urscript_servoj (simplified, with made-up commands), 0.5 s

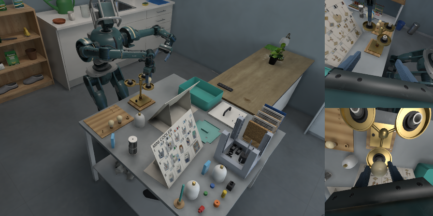R joints 109 6 -105 65 113 -87 35, 526 -5 268, -2 -1 -100, -35 94 0, 49. L joints 67 86 -59 111 -41 68 -62, 394 263 310, 14 -81 -57, -99 -17 0, 99. Torso joints 367. Base. Camera 1527 -1063 1193, -48 61 -63, 74 67 8
right: servoj([1.8996, 0.1033, -1.8377, 1.1344, 1.9750, -1.5226, 0.6154])
right: rq_move(141)
left: servoj([1.1727, 1.5097, -1.0374, 1.9442, -0.7177, 1.1800, -1.0842])
left: rq_move(25)
set_torso([0.367])
set_base([0.000, 0.000, 0.0000])

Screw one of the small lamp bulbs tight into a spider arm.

right: servoj([1.8375, 0.1125, -1.7306, 1.1306, 1.8746, -1.5862, -0.5023])
left: servoj([1.1715, 1.5098, -1.0381, 1.9437, -0.7175, 1.1795, -1.0857])
set_base([0.000, 0.000, 0.0002])
